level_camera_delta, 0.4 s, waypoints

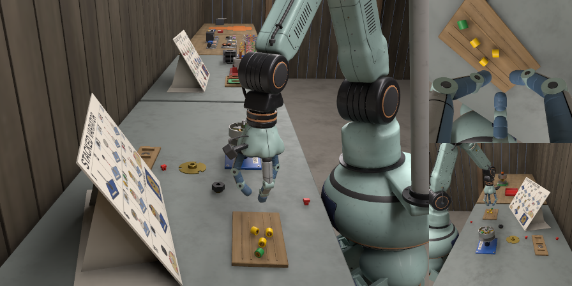R 92 407 753, 0 100 -1, -23 1 97, 28, tips 0 -22 147, 19 11 147, -19 11 146. Base. Camera 512, 0 37 93, 100 0 0

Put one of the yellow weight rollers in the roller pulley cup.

R500530486499500500499t500500500i500500500m500500500 B499499500
